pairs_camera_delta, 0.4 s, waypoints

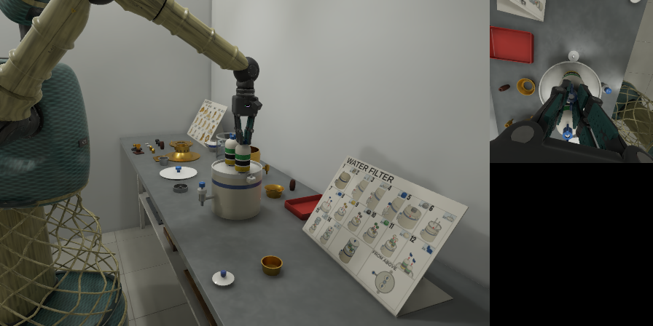R -5 -87 1121, -4 95 31, -96 6 -29, 15. Base. Camera 557, 4 -95 -31

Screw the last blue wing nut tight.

position x=+0 y=+4 z=+3 rotation rx=-2.4 ry=+48.7 rz=+15.9 grip=-15 | base forward=+0 left=+0 turn_left=+0.0
